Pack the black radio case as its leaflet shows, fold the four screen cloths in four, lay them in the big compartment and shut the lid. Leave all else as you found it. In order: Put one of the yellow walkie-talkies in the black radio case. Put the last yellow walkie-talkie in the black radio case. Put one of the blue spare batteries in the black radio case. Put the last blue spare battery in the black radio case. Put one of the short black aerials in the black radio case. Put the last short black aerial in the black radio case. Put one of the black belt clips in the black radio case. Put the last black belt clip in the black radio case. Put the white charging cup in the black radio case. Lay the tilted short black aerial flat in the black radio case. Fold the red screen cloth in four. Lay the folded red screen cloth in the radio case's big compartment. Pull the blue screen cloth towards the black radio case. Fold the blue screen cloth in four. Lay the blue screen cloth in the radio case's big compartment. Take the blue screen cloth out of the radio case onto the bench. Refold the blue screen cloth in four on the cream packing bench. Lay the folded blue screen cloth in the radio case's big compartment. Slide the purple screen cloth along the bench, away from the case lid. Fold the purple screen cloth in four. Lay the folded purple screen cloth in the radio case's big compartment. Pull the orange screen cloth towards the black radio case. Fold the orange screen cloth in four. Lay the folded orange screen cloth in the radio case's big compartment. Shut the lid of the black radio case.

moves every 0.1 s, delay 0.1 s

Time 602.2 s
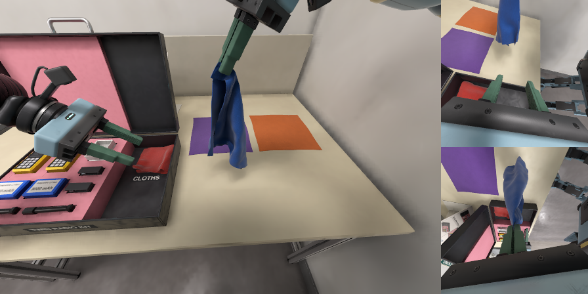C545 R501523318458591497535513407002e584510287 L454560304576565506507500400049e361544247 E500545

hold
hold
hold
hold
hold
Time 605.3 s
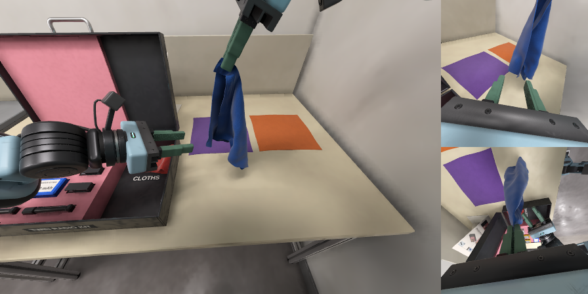C545 R502522324459591511502513401002e586507285 L482563315577536552556501417039e368553259 E500545

R500500502500504500500 L510500505502494496500
R500500501500503500500 L507500503501496497500
L503500502
L501500501500499500500
L500500500
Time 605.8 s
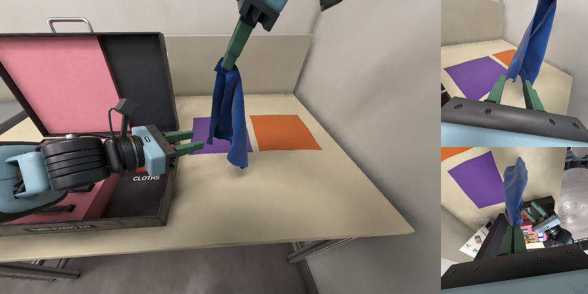C545 R502522325460591513497513401002e586506284 L486563317575531559562499422038e372558263 E500545

hold
hold
hold
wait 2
L503501502
L506503504
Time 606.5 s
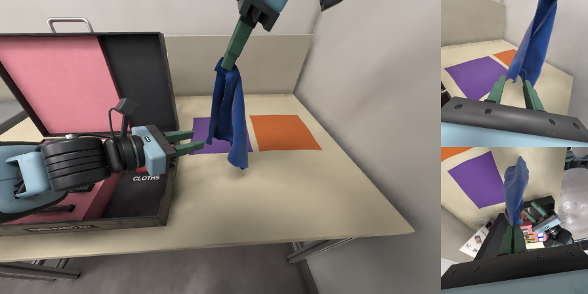C545 R502522325460591513497513401002e586506284 L486564317574531559562500422038e372558263 E500545

L509505506
L511505508
L512506509
L513506508501499500500
L512506508
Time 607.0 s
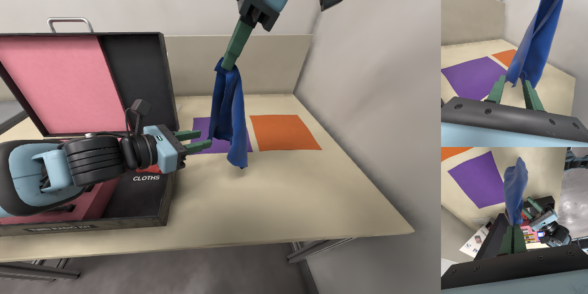C545 R502522325460591513497513401002e586506284 L491566321574531559562500422038e378562269 E500545

L511505507e510503509
L508504506
L506503504
hold
hold
